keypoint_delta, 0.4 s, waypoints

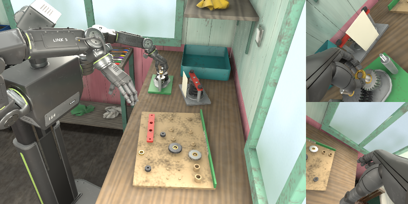R -100 466 700, 0 100 0, 89 0 -46, 81, tips 13 -10 103, 18 89 104, 3 90 105, -11 90 102, -24 88 86. L 54 762 1426, 0 100 0, -99 0 14, 18, tips 12 -25 104, 20 -55 105, 5 -56 105, -9 -36 47, -18 -35 42. Base. Camera 883, 0 57 82, 100 0 0

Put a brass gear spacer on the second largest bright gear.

R500500500 L500527500514500499486500503t502486496i499508498m500508497r500500500l501501501 B500500500
